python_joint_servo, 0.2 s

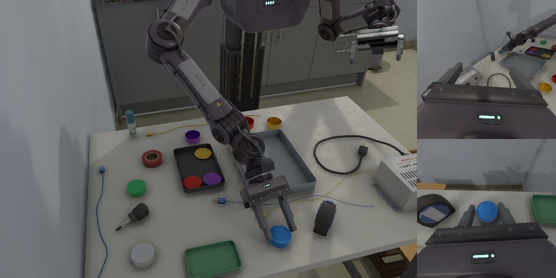R joints 62 47 -97 70 0 -22 -86, 720 -310 30, 84 1 -55, 1 -100 0, 54. L joints -18 24 22 138 -60 -8 -150, 443 140 266, 69 -69 -22, -72 -62 -29, 110. Torso joints 740. Base. Camera 1104 -640 686, -73 29 -62, 37 93 -1
right.servo_j([1.088, 0.827, -1.688, 1.228, -0.004, -0.388, -1.494])
right.gripper.move(0.054)
left.servo_j([-0.311, 0.421, 0.384, 2.416, -1.042, -0.133, -2.617])
left.gripper.move(0.110)
torso.move(0.740)
base.move(0.000, 0.000, 0.000)

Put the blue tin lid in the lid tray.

right.gripper.move(0.047)
